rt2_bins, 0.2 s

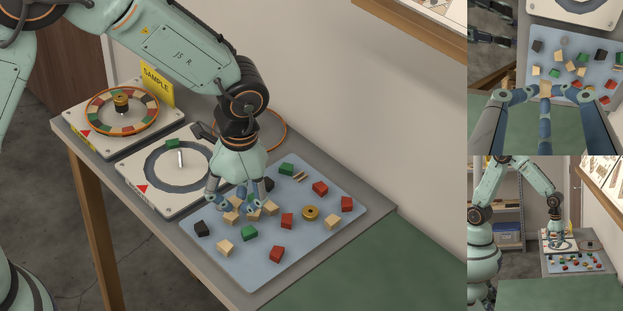R 401 -126 125, 1 2 -100, 96 -30 0, 18, tips 0 -18 145, 15 10 145, -12 7 144. Base. Camera -82 -757 1002, 43 58 -69, 80 -60 -1

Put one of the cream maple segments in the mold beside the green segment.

0 130 173 129 133 131 61 249 128 128 128 129 127 129 128 128 128 128 128 128
